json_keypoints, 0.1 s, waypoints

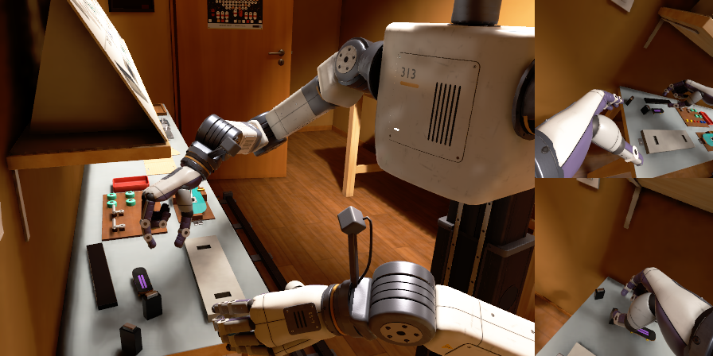R 522 -207 956, 20 32 -92, 98 -8 19, 20, tips 16 22 124, 16 69 125, 6 43 73, -10 40 65, -21 39 59. L 463 25 956, -15 -87 -47, -99 12 11, 96, tips 15 12 123, 21 -106 124, 4 -106 125, -13 -107 122, -28 -104 102. Base. Camera 735 486 1347, -49 -80 -36, -86 51 2
{"right": {"points": [498.1, -245.5, 1066.5, 502.8, -205.2, 951.9, 541.7, -208.4, 959.2], "thumb": [15.5, 21.5, 124.0], "index": [15.8, 69.0, 124.6], "middle": [6.3, 43.3, 73.5], "ring": [-9.8, 40.1, 65.3], "little": [-20.9, 38.9, 58.8]}, "left": {"points": [481.4, 129.4, 1012.9, 405.6, 32.0, 962.7, 520.1, 18.3, 950.3], "thumb": [15.0, 12.0, 123.1], "index": [21.1, -105.6, 124.2], "middle": [4.0, -106.2, 125.3], "ring": [-12.6, -106.9, 121.5], "little": [-28.1, -104.4, 102.2]}, "base": [0.0, 0.0, 0.000]}

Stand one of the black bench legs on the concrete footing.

{"right": {"points": [515.5, -218.0, 1053.1, 507.8, -206.5, 931.3, 557.1, -206.0, 938.4], "thumb": [14.4, 15.3, 124.3], "index": [14.8, 77.7, 124.9], "middle": [6.3, 43.5, 74.4], "ring": [-9.9, 40.2, 66.2], "little": [-20.6, 38.6, 59.5]}, "left": {"points": [481.3, 129.6, 1012.9, 405.5, 32.2, 962.7, 520.0, 18.5, 950.4]}, "base": [-0.1, 0.4, -0.001]}
